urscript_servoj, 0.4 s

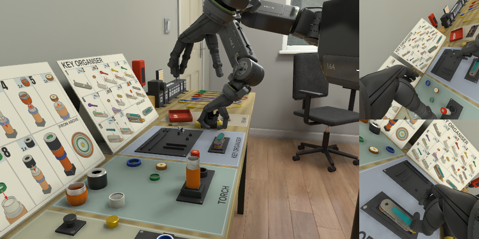R joints 109 24 -136 125 50 -72 138, 450 -119 38, 0 2 -100, 91 -42 -1, 10, tips 14 23 90, 15 56 92, 5 37 62, -8 34 55, -18 33 50. L joints -56 140 61 103 105 -43 15, 540 94 242, 0 0 -100, -72 70 0, 81, tips 13 10 103, 18 -89 104, 3 -90 105, -11 -90 102, -24 -88 86. Torso joints 675. Base. Camera 661 693 307, -12 -95 -27, -99 13 -1
servoj([1.9005, 0.4138, -2.3727, 2.1765, 0.8758, -1.2605, 2.4127]) # right
rq_move(222) # right
set_thumb([0.014, 0.023, 0.090]) # right
set_index([0.015, 0.056, 0.092]) # right
set_middle([0.005, 0.037, 0.062]) # right
set_ring([-0.008, 0.034, 0.055]) # right
set_little([-0.018, 0.033, 0.050]) # right
servoj([-0.9785, 2.4454, 1.0590, 1.8010, 1.8270, -0.7487, 0.2596]) # left
rq_move(0) # left
set_thumb([0.013, 0.010, 0.103]) # left
set_index([0.018, -0.089, 0.104]) # left
set_middle([0.003, -0.090, 0.105]) # left
set_ring([-0.011, -0.090, 0.102]) # left
set_little([-0.024, -0.088, 0.086]) # left
set_torso([0.675])
set_base([0.000, 0.000, 0.0000])

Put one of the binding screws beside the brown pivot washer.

servoj([1.8843, 0.7842, -2.3855, 2.0049, 0.7025, -0.8213, 1.6715]) # right
servoj([-0.9802, 2.4446, 1.0570, 1.8024, 1.8242, -0.7457, 0.2604]) # left
set_torso([0.677])
set_base([0.000, 0.000, 0.0004])
